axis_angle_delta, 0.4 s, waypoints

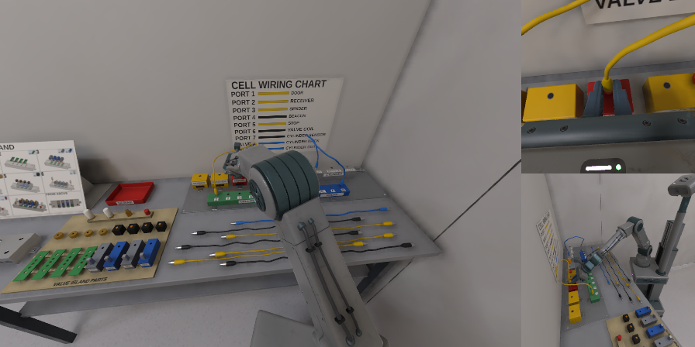R 638 443 82, 71 25 -66, 33 -94 0, 13. Base. Head 14 37. Camera 7 171 579, 77 20 -61, 25 -97 0

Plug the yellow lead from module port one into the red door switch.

position: 0.0 0.0 -1.7; rotation: -0.48 0.88 -0.04 0.6; gripper: 0.0
base: 0.0 0.0 0.0
head: 0.0 0.1
